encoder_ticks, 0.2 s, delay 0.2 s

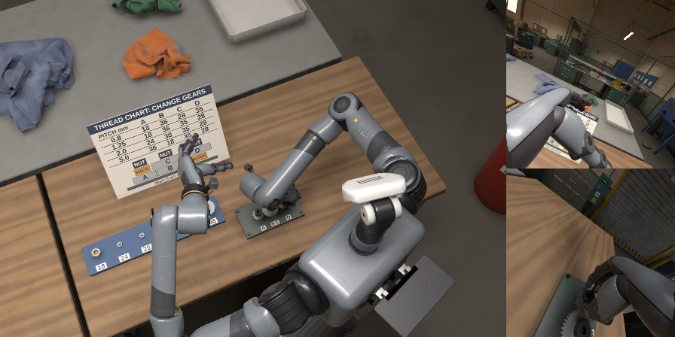R joints 70 38 -96 112 86 -100 -149, 381 -109 930, -1 -1 -100, -49 -87 1, 30, tips 17 24 124, 26 70 124, 6 70 125, -13 40 66. L joints 23 61 5 127 -102 58 -103, 485 85 1363, 15 -88 -45, -99 -15 -4, 96, tips 17 13 122, 29 -106 124, 6 -107 125, -18 -107 121. Torso joints 797. Base. Camera -66 464 2581, 32 -31 -89, -69 -72 0
2842,2476,959,3320,3030,905,352,30,17,24,124,26,70,124,6,70,125,-13,40,66,2313,2743,2103,3494,884,2705,873,96,17,13,122,29,-106,124,6,-107,125,-18,-107,121,797,0,0,2048

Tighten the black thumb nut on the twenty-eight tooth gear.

2840,2475,960,3318,3032,906,358,23,17,29,124,25,65,124,6,64,125,-13,40,66,2313,2743,2102,3494,884,2705,873,96,17,13,122,29,-106,124,6,-107,125,-18,-107,121,797,0,0,2048
